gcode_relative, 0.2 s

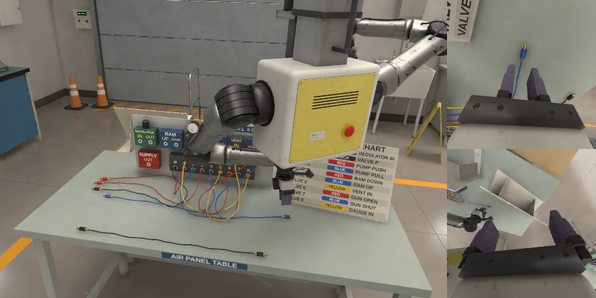R 326 -402 525, 0 0 -100, 0 -100 0, 94. L 145 -55 88, -4 -10 -99, -92 38 0, 26. Base. Camera -764 652 828, 82 -39 -43, -42 -91 3

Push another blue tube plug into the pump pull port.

T2 G91 G1 X-1.7 Y-1.3 Z-10.0 A0.1 B0.0 C-1.1 S25.9
